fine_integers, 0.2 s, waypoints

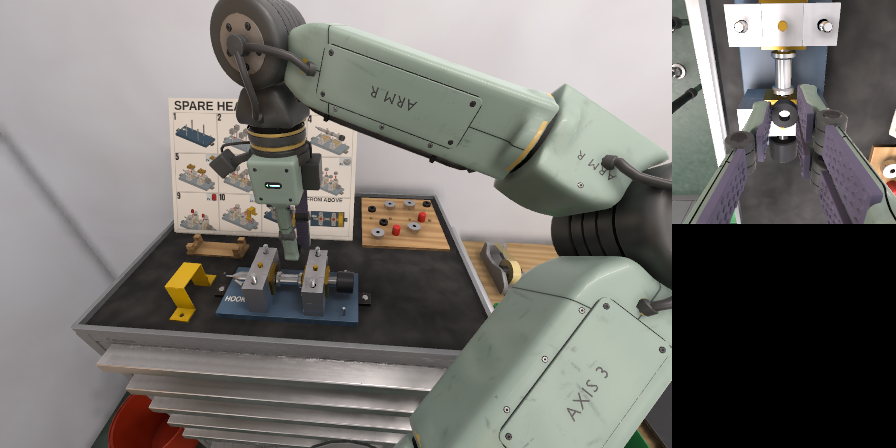R 528 89 1091, 0 -1 -100, 100 -1 0, 19. Base. Camera 242 6 1348, 79 5 -61, 7 -100 0
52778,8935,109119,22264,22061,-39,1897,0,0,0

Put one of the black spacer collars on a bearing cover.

50466,13062,109307,22490,21943,-65,932,-1,-8,0
